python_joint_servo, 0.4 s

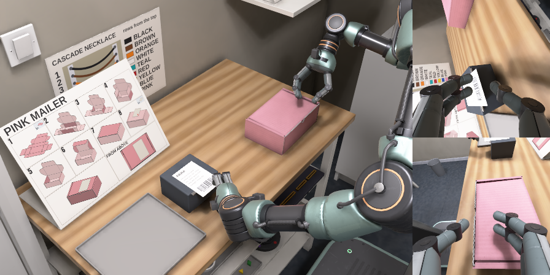R joints -1 -4 98 43 -98 7, 399 -49 127, -6 72 -69, 100 1 -7, 38, tips 0 -28 145, 12 27 147, -12 27 147. L joints -30 51 83 132 -40 -105, 390 409 94, 62 -56 -55, -40 37 -84, 27, tips 0 23 146, 12 -21 147, -12 -21 146. Torso joints 854. Base. Camera -62 1018 927, 48 -59 -65, -78 -62 -1
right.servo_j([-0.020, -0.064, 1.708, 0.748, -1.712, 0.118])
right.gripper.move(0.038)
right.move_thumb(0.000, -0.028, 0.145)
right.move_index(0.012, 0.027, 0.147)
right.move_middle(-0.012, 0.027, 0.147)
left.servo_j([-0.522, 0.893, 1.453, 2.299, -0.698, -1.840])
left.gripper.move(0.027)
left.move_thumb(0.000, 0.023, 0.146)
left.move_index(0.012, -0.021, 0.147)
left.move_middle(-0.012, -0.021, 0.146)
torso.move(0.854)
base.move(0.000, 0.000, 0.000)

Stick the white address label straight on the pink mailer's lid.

right.servo_j([-0.017, -0.067, 1.721, 0.746, -1.725, 0.129])
right.gripper.move(0.025)
right.move_thumb(0.000, -0.021, 0.145)
right.move_index(0.012, 0.020, 0.147)
right.move_middle(-0.012, 0.020, 0.147)
left.servo_j([-0.350, 0.721, 1.139, 2.482, -0.991, -2.145])
left.gripper.move(0.026)
left.move_middle(-0.012, -0.021, 0.147)
